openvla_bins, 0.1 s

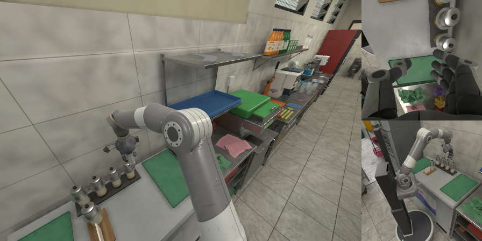R -285 225 766, -3 81 58, -50 -51 69, 49, tips 0 -37 175, 30 35 178, 0 35 178, -30 36 178. Base. Camera 902, 0 -85 -53

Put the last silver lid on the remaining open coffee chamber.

128 128 128 128 128 128 82 128 128 128 128 128 128 128 128 128 128 128 128 128 128 128
